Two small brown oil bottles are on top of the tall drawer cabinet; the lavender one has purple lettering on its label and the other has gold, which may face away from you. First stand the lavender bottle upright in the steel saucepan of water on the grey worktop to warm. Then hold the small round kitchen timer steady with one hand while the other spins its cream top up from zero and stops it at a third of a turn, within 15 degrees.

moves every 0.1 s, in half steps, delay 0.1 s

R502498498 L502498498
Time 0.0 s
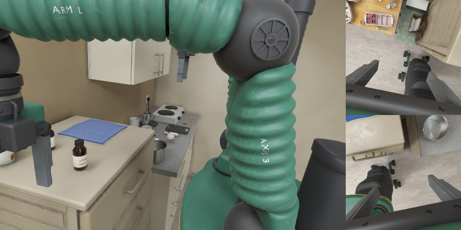C518 R513531476500600500520500598110e557494419 L446563309500600500520500598110e524495311

B500497500
B499488499
B498477498
B498466498
B498456497
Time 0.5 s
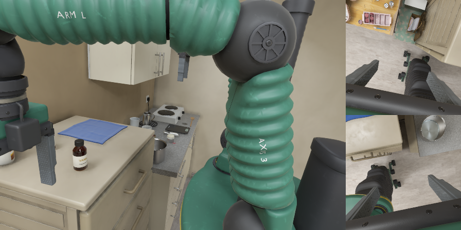C518 R514531479501600501521499598110e558494424 L447564313501600501521499598110e526495316

B497447496
B496441496
B495438495
B495436495
B496436495
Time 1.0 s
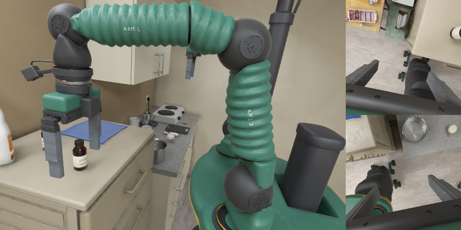C518 R526532514500600500523500597110e567494453 L456563349500600500522500597110e533495345

B496438495
B496442496
B497447496
B497455496
B498465497
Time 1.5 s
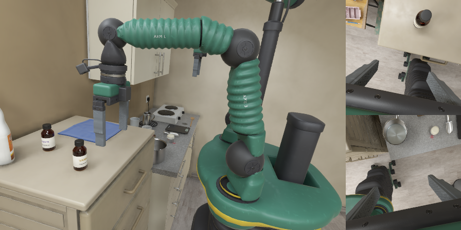C518 R537532546500600500524500597110e578494484 L464563381500600500524500597110e541495377

B499475498
B499487499
hold
hold
hold
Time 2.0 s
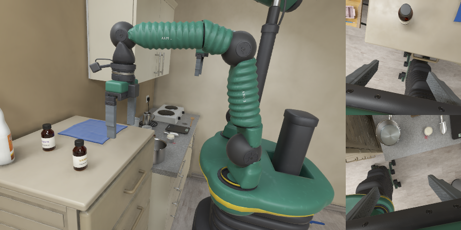C518 R540532554500600500525500597110e582493494 L467563390500600500524500597110e544495388

hold
R506500510
hold
hold
hold
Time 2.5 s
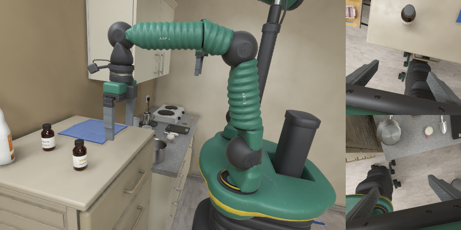C518 R540532554500600500525500597110e581494495 L466563390500600500524500597110e545495389

hold
hold
R501496494 L476502505502498509494
L447506519502498517485
L421510532505496524500
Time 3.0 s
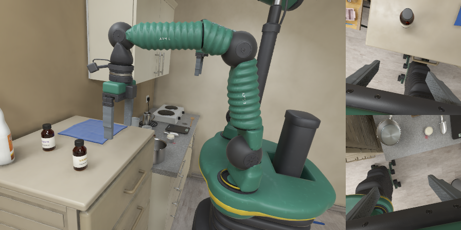C518 R540531553500600500525500597110e581494495 L463563391496600501524500597099e544495389

L403512540506494528490
L394512542507494532500
L394512544507494534490
L394510542507494534500
L396508542507494534500
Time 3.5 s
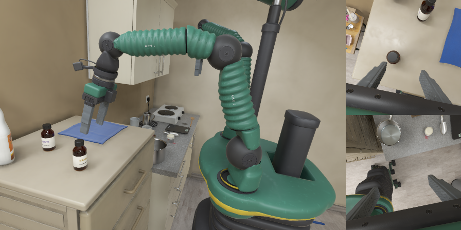C518 R540532554500600500525500597110e582494495 L437567401472596504519501598075e535498390

L395508540506494536500
L394508542506494536500
L394508542507494534500
L401508539507494532500
L419506531504496528500
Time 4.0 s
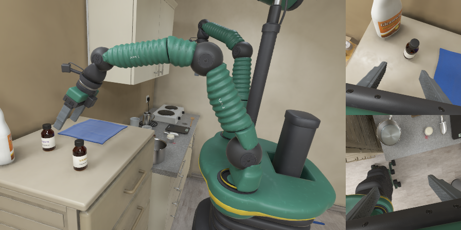C518 R540531553500600500525500597110e582494495 L410570412446584507513500599075e524504393

L442502522503498521500
L471496512503498515500
L493496503
hold
L503496497
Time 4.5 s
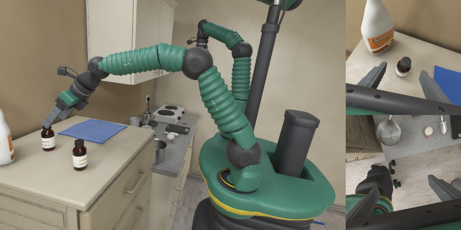C518 R540531554500600500525500597110e582494495 L399572416436577507511500599075e519507396

hold
L494508501
L480526506
L467544509500500500492
L457556509
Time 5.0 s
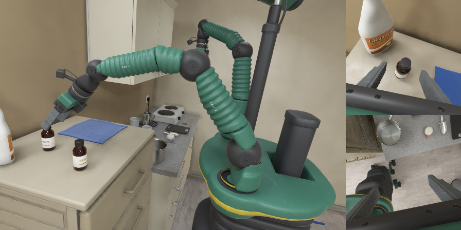C518 R540531554500600500525500597110e582494495 L397575417436576507511500599074e517509396

L458554505500502500495
L467540503
L482522500
hold
hold
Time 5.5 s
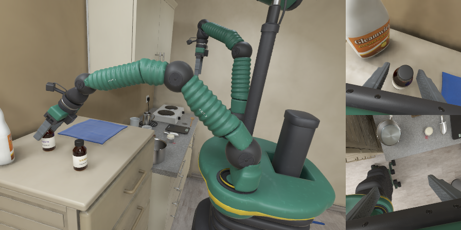C518 R540532553500600500524500597110e582494495 L388586419436577508512500599062e507518398

hold
L504498499500500500472
L502498498
hold
hold
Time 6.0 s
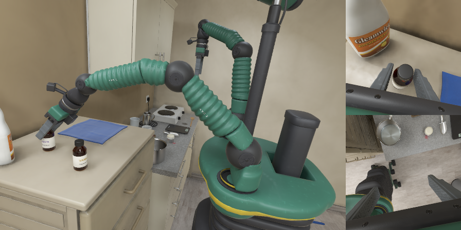C518 R540531554500600500525500597110e582494495 L388586419436577508512500599041e507518398

hold
hold
hold
L502498498500500500490
hold
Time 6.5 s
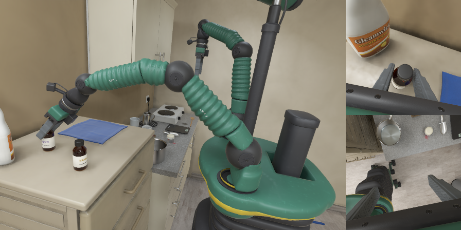C518 R540531554500600500525500597110e582494495 L388586419436577508512500599041e507518398

hold
hold
hold
hold
hold
